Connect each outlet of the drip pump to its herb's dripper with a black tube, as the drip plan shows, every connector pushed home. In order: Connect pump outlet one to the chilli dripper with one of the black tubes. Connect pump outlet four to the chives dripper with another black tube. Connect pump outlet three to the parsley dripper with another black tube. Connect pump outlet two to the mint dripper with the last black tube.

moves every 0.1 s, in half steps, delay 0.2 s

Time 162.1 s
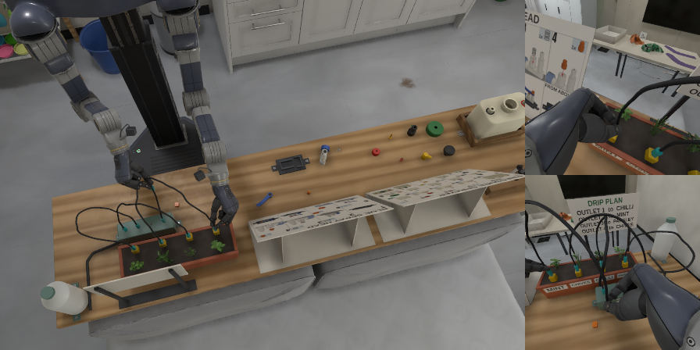C565 R407803383560578483472500404000t515538625i516553626m507545563r490543556l478541551e340810465 L463812352457573446419496559000t516459625i517446626m506457573r490460565l479461559e441803465

L498516501500500500500i511547468m500500497r500500497
L498526505m500500497r500500497l500500498
L499534507m500500497r500500497l500500498
L499544507m500500497l500500498
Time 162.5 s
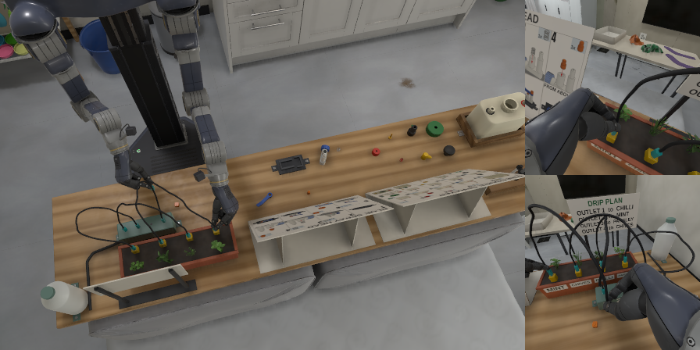C565 R407803383560578482472500404000t515538625i516553626m507545563r490543556l478541551e340810465 L463812351457572446419496559000t516456625i516445627m506456569r490460561l479460555e441803465

L499550507t505457475i510544473m500500497r500499498l500499498
L499556507t504461479i508540477m500499498
L498550505t503466484i507535482r500498499
Lt501471487i505530486m500499500l500499501
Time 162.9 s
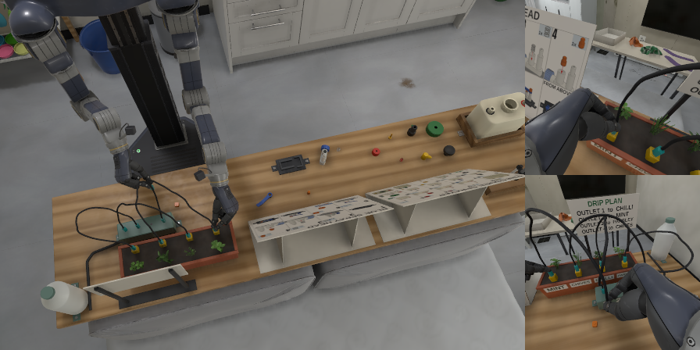C565 R407803383560578482472500404000t515538625i516553626m507545563r490543556l478541551e340810465 L463814352458571444419498558000t516456625i516445627m506456565r490460558l479460552e441804467

Lt501477491i504525490m500500502r499499501l500500501
Lt500482494i503519493r499500502l500500502
Lt499488496i501513496m500501503r500501503l500501502
Li499512496m500501503r500501503l501501503
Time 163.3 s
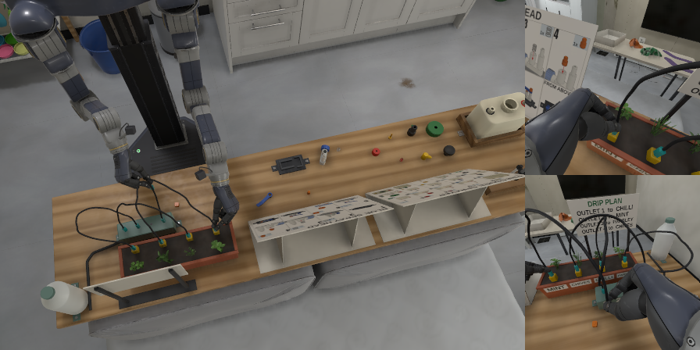C565 R407803383561578482472500404000t515538625i516553626m507545563r490543556l478541551e340810465 L464814352458570443419499558000t517457626i517445627m506455565r490458558l478459552e441804467

Lt494486495i495513495m500500503
Lt495488496i500513496m500500503r500500502
L493542499l500500501
hold
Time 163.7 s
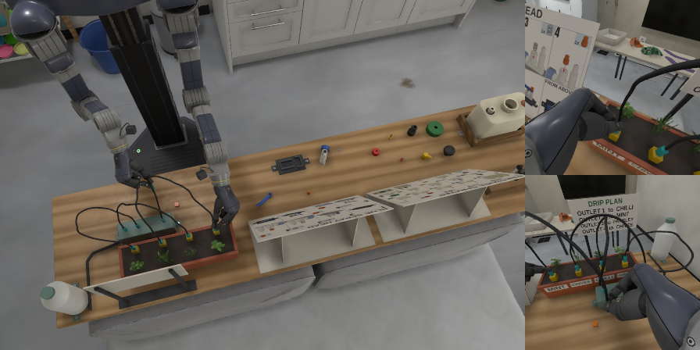C565 R407803384560578482473500404000t515538625i516553626m507545563r490543556l478541551e340810465 L464815352458571443419498558000t523456625i517446626m506456568r490459561l479460555e441804467

Lr500500501
hold
hold
hold
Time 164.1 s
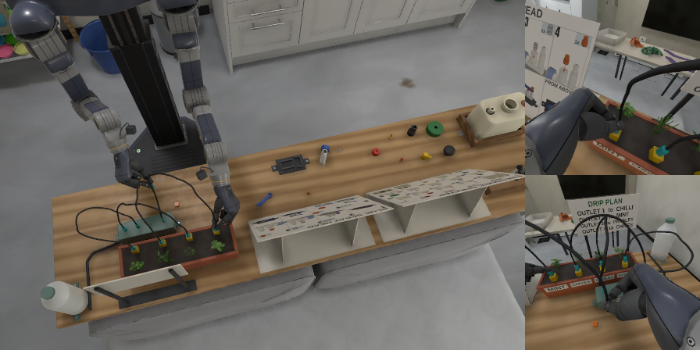C565 R407803384560578482472499404000t515538625i516553626m507545563r490543556l478541551e340810465 L464815353458571443419498558000t524456625i517446626m506456570r490459562l478460556e441804468

hold
hold
hold
hold
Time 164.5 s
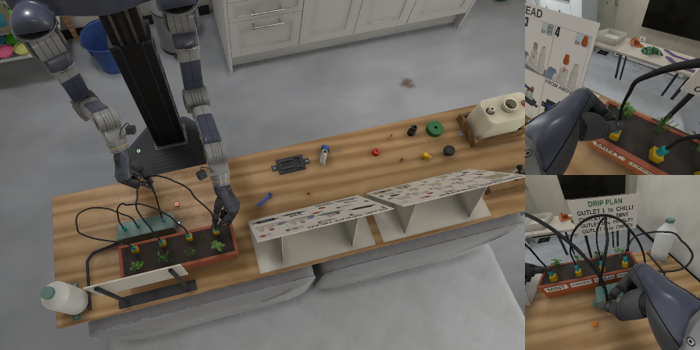C565 R407803384560578482472500404000t515538625i516553626m507545563r490543556l478541551e340810465 L464815352458571443419498558000t524456625i517446626m506456570r490459563l478460556e441804468

hold
hold
Rt501516495i503485495 L492534498
Rt501517494i503484494 L492526498
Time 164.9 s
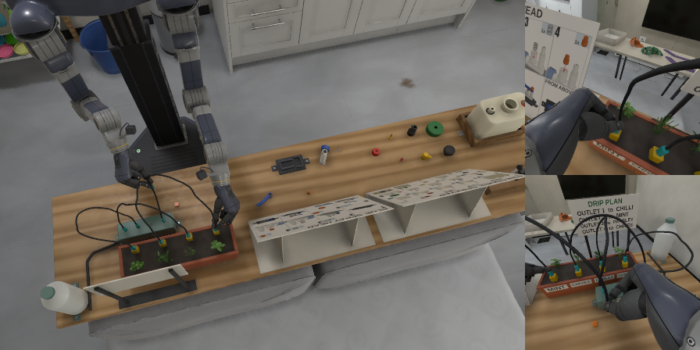C565 R407803384560578482472500404000t515538625i516553626m507545563r490543556l478541551e340810464 L464815352458571443419498558000t524456625i517446626m506456570r490459563l478460556e441804468

L491514496
L493502495
L493496495
L494492497t493490497
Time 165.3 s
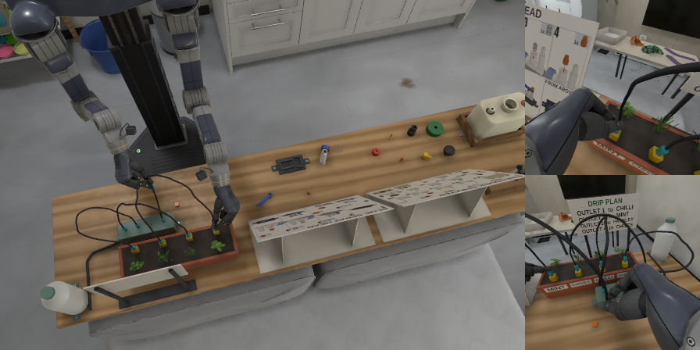C565 R407803383560578482472500404000t517538625i518554626m507545563r490543556l478541551e340810464 L464815352458572445419497558000t523456625i517446626m506456570r490459563l478460556e441804467

Lt493495498i501507498m500500501l501500501
L495496498t493505499i500499499m500500503r500500502l500500502
Lt493511499i499494499m500500504l500501503
Lt493511498i499492499r500500502l500500502
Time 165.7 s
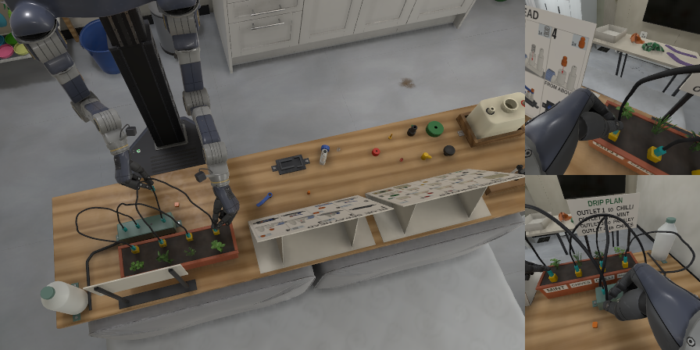C565 R407803383560578483472500404000t517538625i518554626m507545563r490543556l478541551e340810464 L464814352457573447419496559000t522455625i516446626m506456571r490459563l479460557e441803466

Lt492509498i499490498l500500501
Lt498504500i499494499r500501501
Li500498500
Lt501499501i500501501
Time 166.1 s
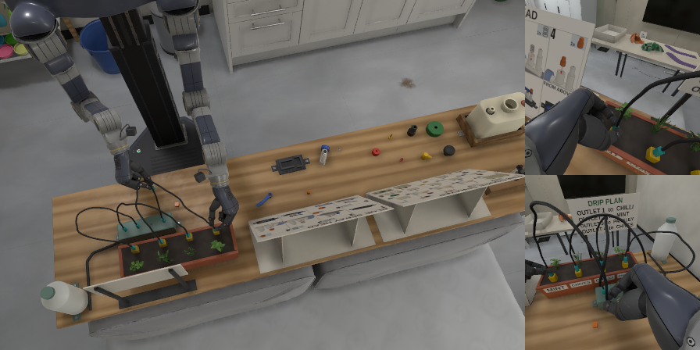C565 R407803383560578483472500404000t517538625i518554626m507545563r490543556l478541551e340810465 L463813351457573447419496559004t515467624i516440625m506456575r490459565l478461559e441803465

hold
Lt501500500i500500501
L503496505i500499500
L507492512
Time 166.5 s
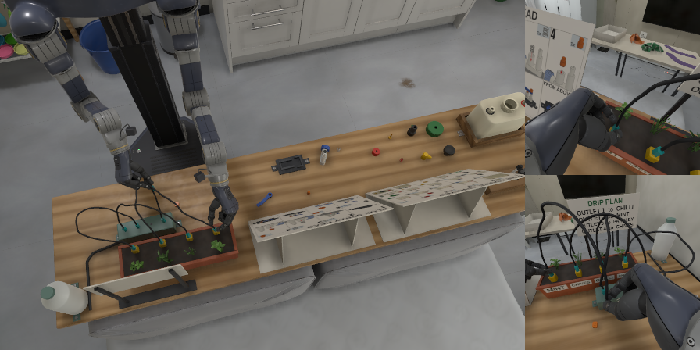C565 R407803383560578483472500404000t517538625i518554626m507545563r490543556l478541551e340810465 L463813351457573446419496559006t515468625i516439625m506456575r490460566l478461559e441803465

L514484522
R498500501 L519474531
R496502493500504500500 L520466546
R491508482500508500500 L516466559
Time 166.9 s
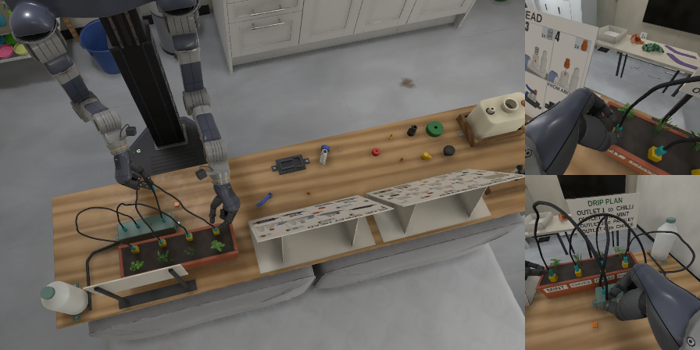C565 R407803383560578483472500404000t517538625i518554626m507545563r490543556l478541551e340810465 L465812354457573446419496559006t515468624i516438625m506456575r490460566l478461559e441804466

R484514466500514500500 L508472573
R477522453500520500500 L499480582
R476528443498524501500 L485492578500504500500
R480532438500526500500i501483493 L467506570498508501500
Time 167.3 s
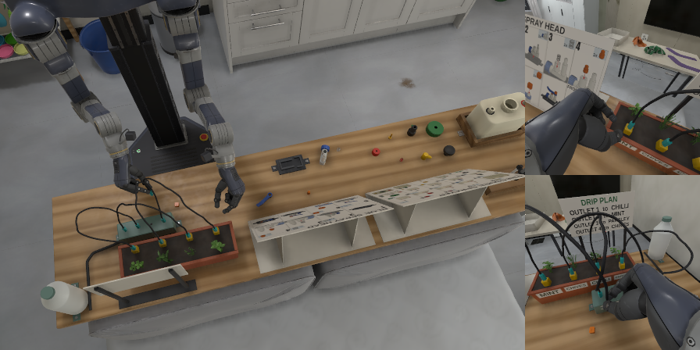C565 R405805378559578479467500406000t517538625i518554626m507545563r490543556l478541551e341810464 L468805366458573446419496558006t515468624i516438625m506456575r490460566l478461559e441806473

R490534444500522500500t500518494i502481493 L447516554497512499500
R501534456500514500500t501521492i503478491 L432520534495516498500
R510530472500508500500t502523491i505475490 L428520518496516500500
R513526486t502522492i504478491 L432520509497516499500
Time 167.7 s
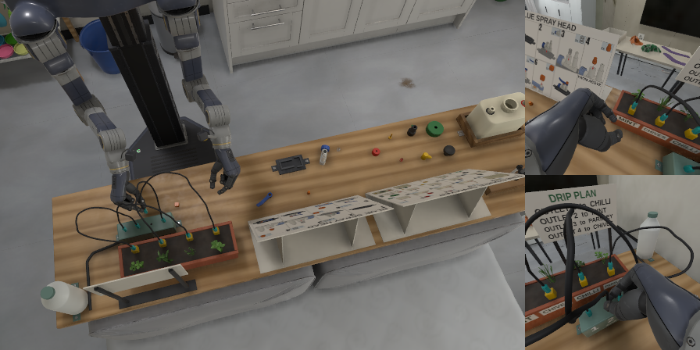C565 R402812365554578469450500413000t515539625i516554626m507545563r490543556l478541551e344809459 L462805382455572447422497562006t515468624i516438625m506456575r490460566l478461559e438810487

R509520495t500517494i502483494 L448514505497512499500
R504512500t501517494 L466510505497508499500
L484504504
R499500503
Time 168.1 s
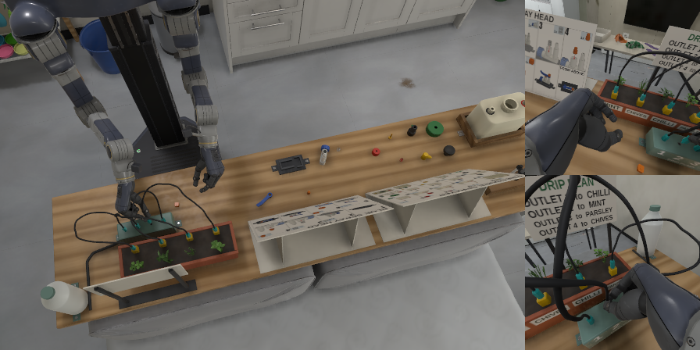C565 R404818360553578467447500415000t515538625i516553626m507545563r490543556l478541551e345808457 L448810384450571451429499571006t515468624i516438625m506456575r490460566l478461559e437811496

hold
hold
hold
hold
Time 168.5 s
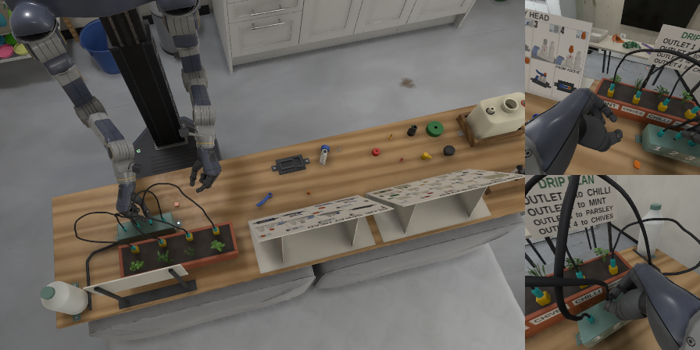C565 R404819360553578467447500415000t515538625i516553626m507545563r490543556l478541551e345808458 L446810385449571451430500572006t515468624i516438625m506456575r490460566l478461559e437811497

hold
hold
R498502501
hold
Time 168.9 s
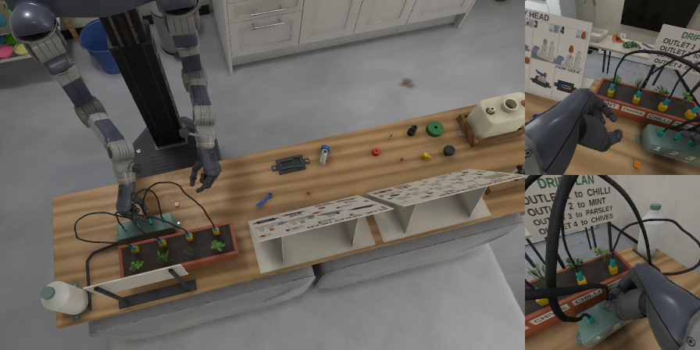C565 R404819360553578467447500415000t515538625i516553626m507545563r490543556l478541551e345808458 L446810385449571451430500572006t515468624i516438625m506456575r490460566l478461559e437811497

R498504501
R498506501
R498506501
R498506501
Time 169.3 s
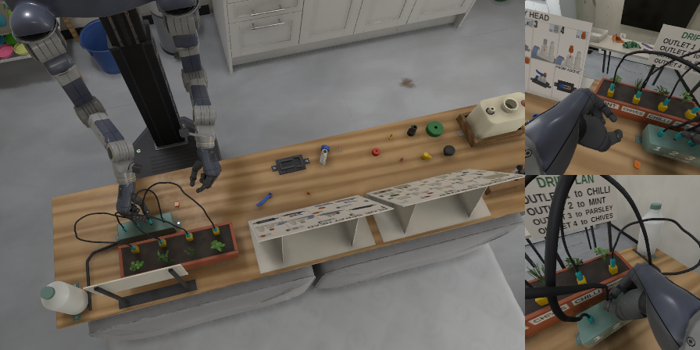C565 R404819360553578467447500415000t515538625i516553626m507545563r490543556l478541551e345809458 L446810385449571451430500572006t515468624i516438625m506456575r490460566l478461559e437811497

R498508501
R498510501
R498514501
R497518504t501520493i503480492
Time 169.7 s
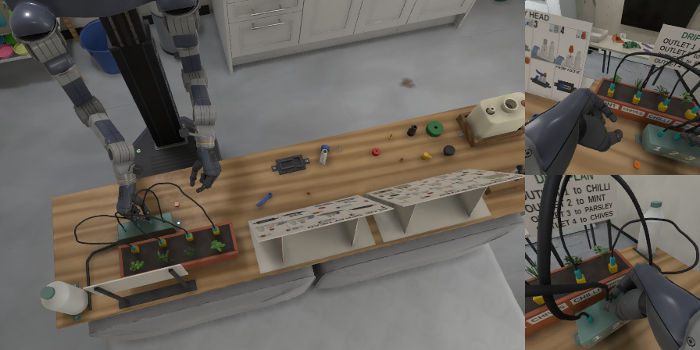C565 R404821360553578467447500415000t515538625i516553626m507545563r490543556l478541551e345809458 L446810385449571451430500572006t515468624i516438625m506456575r490460566l478461559e437811497

R497516504t502522491i504477490
Rt502525489i504475488
R498510501t501528488i503472487
Rt502530486i505469484
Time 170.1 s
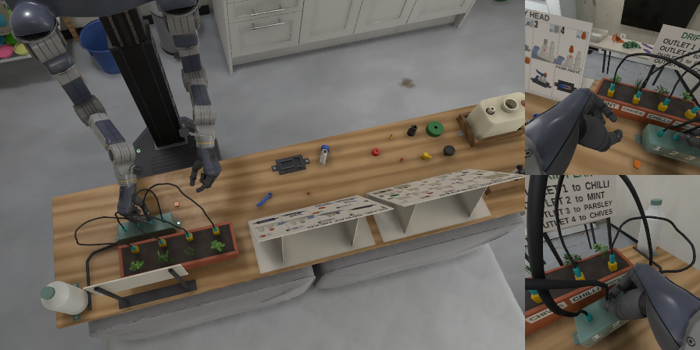C565 R404823360553578467447500415000t517538625i519553626m507545563r490543556l478541551e344809459 L446810385449571451430500572006t515468624i516438625m506456575r490460566l478461559e437811497

Rt503531486i506468484
Rt503532485
hold
R498508501
R498502501
Rt502527488i505474487m500500502r500500501l500500501
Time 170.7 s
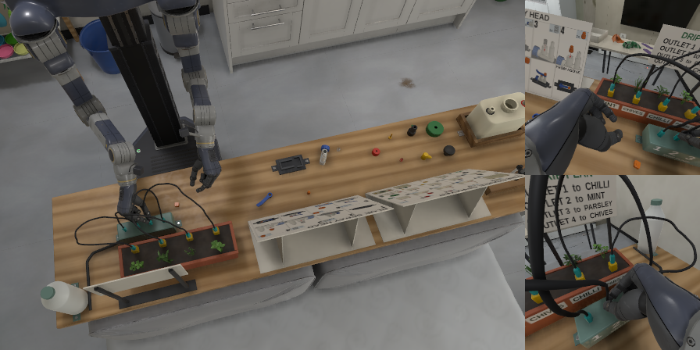C565 R404823360554578467448500415000t516538625i517553626m507545563r490543556l478541551e344809459 L446810385449571451430500572006t515468624i516438625m506456575r490460566l478461559e437811497

Rt501512495i502489495m500499505r500497503l500500503
R499502503t500497499i500504499m500498510r500497506l501498507
Rt499493499i499508499m500499509r500499505l500498505
Rt499492500i498508499m499500508r500500504
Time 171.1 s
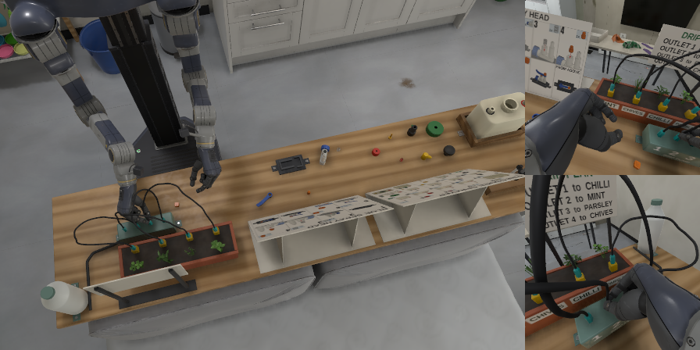C565 R404822359553578467447500415000t516539625i516554626m507545565r490542557l478541552e345809459 L446810384449571451430500572006t515468624i516438625m506456575r490460566l478461559e437811497

R498500501i499506500r500500502l500500502
Rt500498500i500502500m499501504r500500502
Rr500500502l501500502
Rr500500502
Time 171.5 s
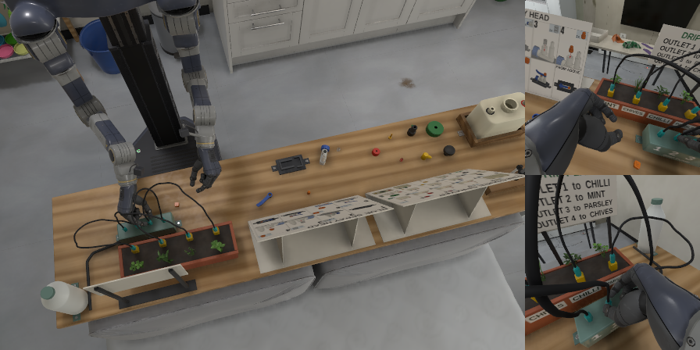C565 R404823360553578467447500415006t515532624i515562625m506543575r490540563l478539557e345809459 L446810385449571451430500572006t515468624i516438625m506456575r490460566l478461559e437811497

Rr500500502
Rm501500500
Rm501500499
hold
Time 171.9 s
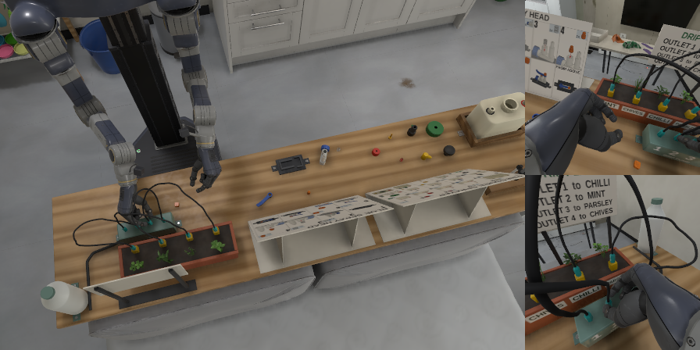C565 R404823360553578467447500415006t515532624i516562625m506544577r490540566l479539559e345809459 L446810385449571451430500572006t515468624i516438625m506456575r490460566l478461559e437811497

hold
Rm500501499
hold
R498498501498500496500
R498498501493500492500
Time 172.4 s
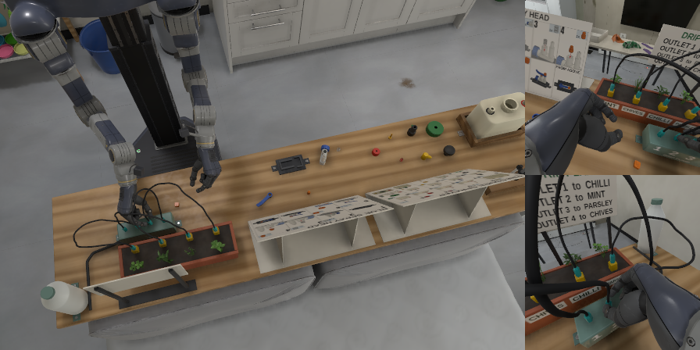C565 R404823360553578467447500415006t515532624i516562625m507544575r490540566l479539559e345809459 L446810385449571451430500572006t515468624i516438625m506456575r490460566l478461559e437811497

R498496501493502490500m499500500
hold
hold
hold
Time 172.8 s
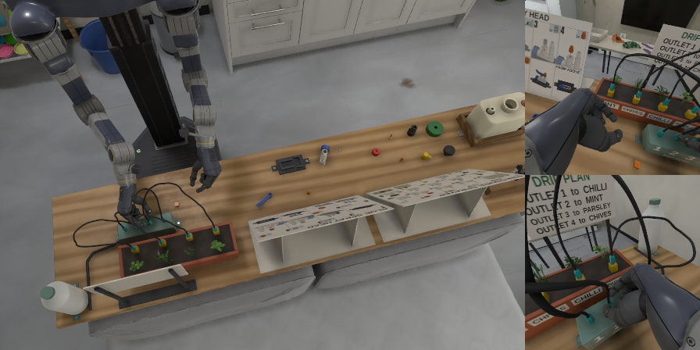C565 R404822359556574464447499415006t515532624i516562625m506544574r490540566l479539559e343809460 L446810385449571451430500572006t515468624i516438625m506456575r490460566l478461559e437811497

Rt500504500i500496500
hold
hold
Rt500503500i500496500
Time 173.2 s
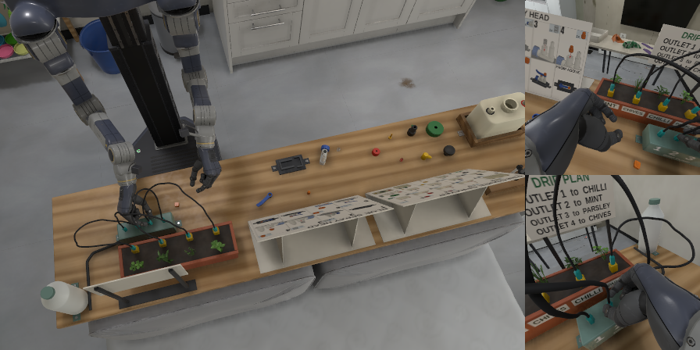C565 R404822359557574464447499415004t515533624i516560625m506544574r490540566l479539559e343809460 L446810385449571451430500572006t515468624i516438625m506456575r490460566l478461559e437811497

Rt500503500i500496500
Ri500496500
Rt500503500i501496500
Rt500504500i501495500
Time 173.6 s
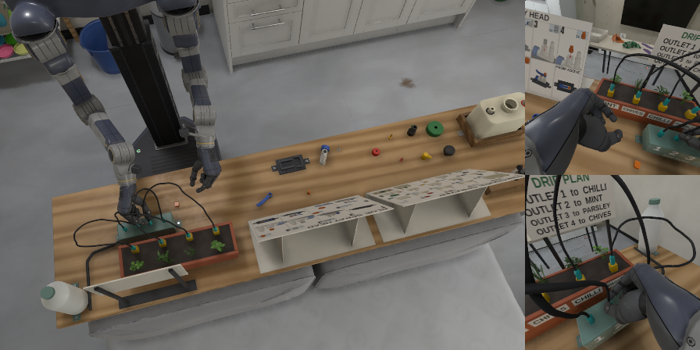C565 R404822359557574464447499415000t515537624i516556625m506544574r490540566l479539559e343809460 L446810385449571451430500572006t515468624i516438625m506456575r490460566l478461559e437811497

Ri501495499
Rt500506500i501494499
Ri500498499
Rt501517494i503482493m501500499r500500499l500500499
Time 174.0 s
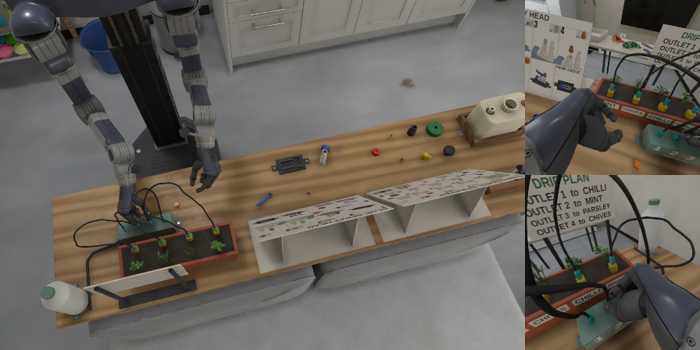C565 R404822359557574464447499415000t515537625i517554626m506544574r490540566l479539559e343809460 L446810385449571451430500572006t515468624i516438625m506456575r490460566l478461559e437811497

Rt504533484i507465482m501500497r500500497l500500497
Rt506544472i509453468
R499500503t505543472m500500497r500500497
R499504503t506543472m500500497r500500497l501501498
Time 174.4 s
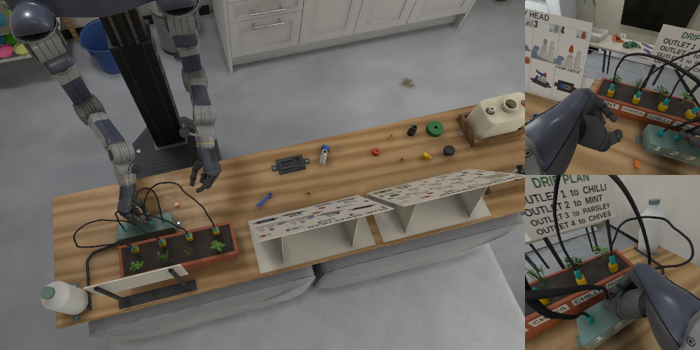C565 R404822359556574464447499415000t516540625i518552626m506544572r490540564l479539557e343809460 L446810385449571451430500572006t515468624i516438625m506456575r490460566l478461559e437811497

R499510503m500500497l501501498
R497518504m500500497r500500497l501501498
R496528505m500500497r500500497l500500498
R494536506m500500497l500500498
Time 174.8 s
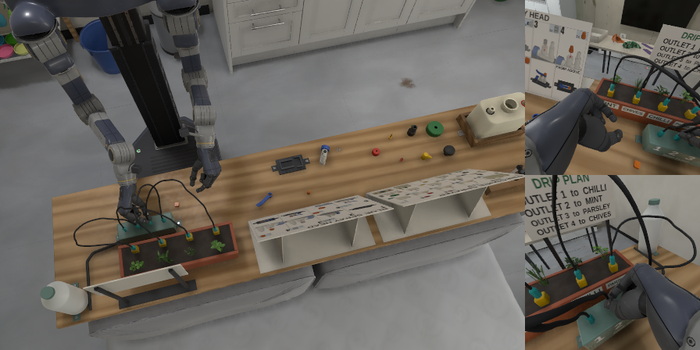C565 R404822359557574463447499415000t515541624i517551626m506544568r490540561l479540555e343809461 L446810385449571451430500572006t515468624i516438625m506456575r490460566l478461559e437811497

R494544506m500500497r500501497l500500498
R494550506m500500497l500501498
R494546506506500503500m500501498
Rt506543473r499501499
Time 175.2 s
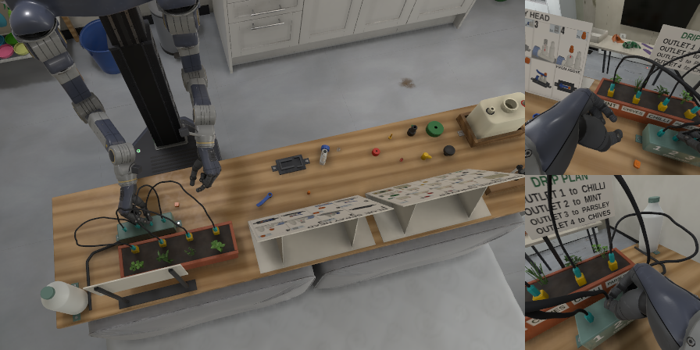C565 R404825360558572462447498415000t516541624i517551626m506544565r490541558l479541552e342810462 L446810385449571451430500572006t515468624i516438625m506456575r490460566l478461559e437811497

R493546504m500501499
Rr500502499
hold
hold
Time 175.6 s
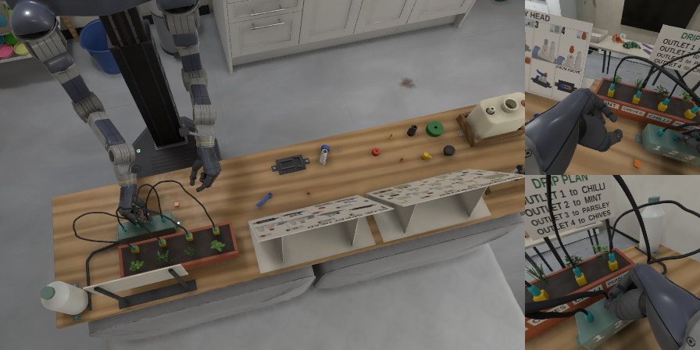C565 R404825360559571462447498415000t516541624i518551626m506545563r490542556l478541551e342810462 L446810385449571451430500572006t515468624i516438625m506456575r490460566l478461559e437811497

hold
hold
R495538503 L503500505500496500500t500507500i499493500
R495532503 L508498519500492500500t500515500i499485500
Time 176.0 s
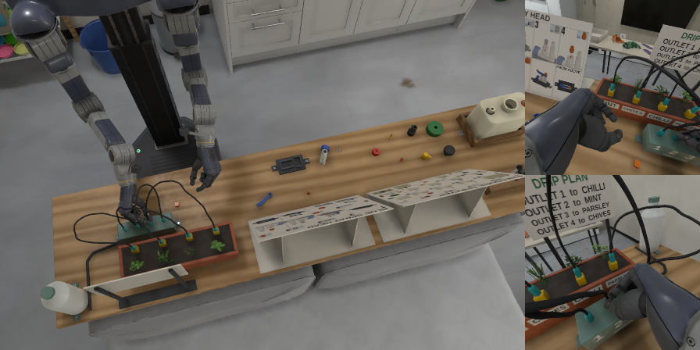C565 R404825360559571462447498415000t516541624i518551626m506545562r490543556l478541551e342810462 L446810385449571451430500572006t515468624i516438625m506456575r490460566l478461559e437811497

R496520502 L512496535500484500500t500515500
R496508502 L518492550500478500500i500491500
R498502501t505541475i508459472 L519492556500476500500
R498498501 L519492556500476500500t500501500
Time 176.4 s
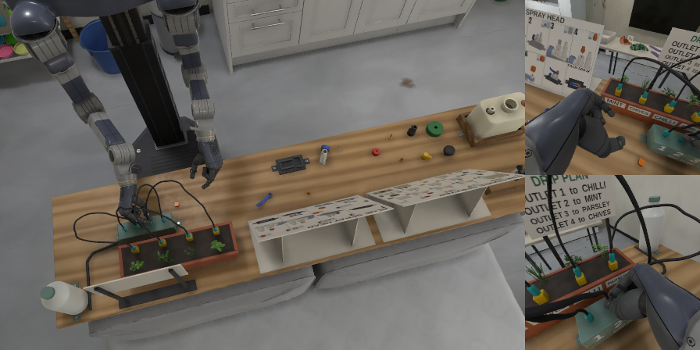C565 R404824360558573463447499415000t516541624i517551626m506545562r490543556l478541551e342810462 L448809391454571446424500565027t515482625i515424625m506456575r490460566l478461559e436811502

Rt503531484i506469482m500499503r499499502l500500501 L512492543500482500500
R496500502t501514494i502487494m500498507r500498506l500499503 L508494527500490500500
R494498506t499493500i498509500m500500508l500499505 L505498513500494500500
R488496511t499491500i498512500m500501508r500499508l500499504
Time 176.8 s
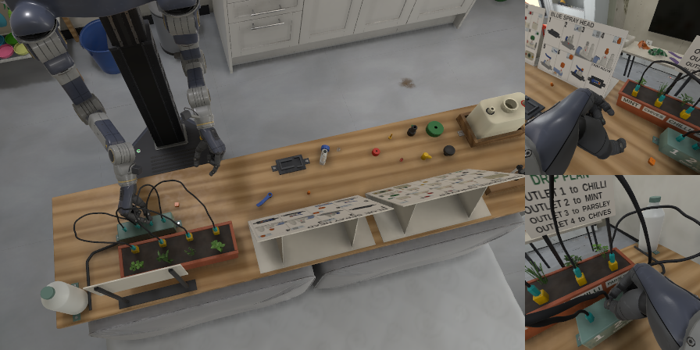C565 R404824360557574464447500415000t516540624i517551626m506544564r490542557l478541552e343809461 L452808401463571440415500553030t515484624i515423625m506456575r490460566l478461559e435809514

R478490523t500489500i498513499m500501508r500499505
R466482534t500494500i498509499l500500502
R449472548t500498500i499505499r500500501
R428462560t500496500i498504498m500500499l500500502 L492496507
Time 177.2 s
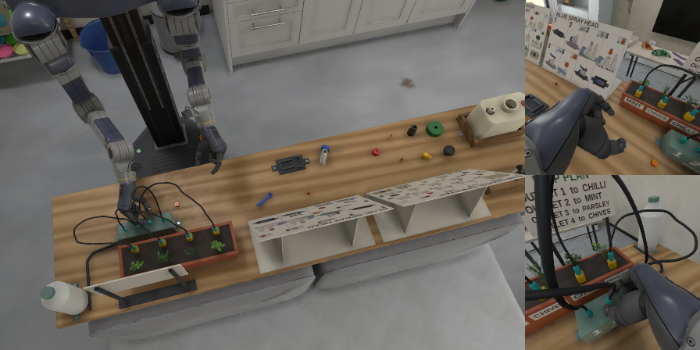C565 R403823363557574465448500415008t515531624i516565626m507544575r490540565l478540556e342810463 L454808401464571439414500551030t515484624i515423625m506456575r490460566l478461559e434809516

R404452570497506499500t500488500i497506496
R411450580t500486500i499508498l501500501
R427466567498500496500i500506501m500499499l501499501
R436474555498498496500i501500502
